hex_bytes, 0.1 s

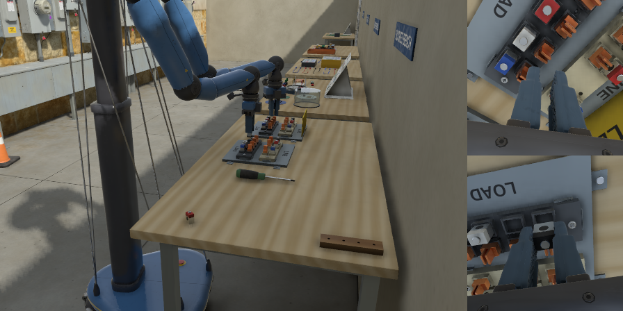R 69 481 1632, 0 100 0, 25 0 97, 21. L 189 467 1848, 0 100 0, 97 0 25, 14. Base. Camera 564, 0 34 94, 100 0 0

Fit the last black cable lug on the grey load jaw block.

803804818800800800FFE800800800800800800D8D800800800
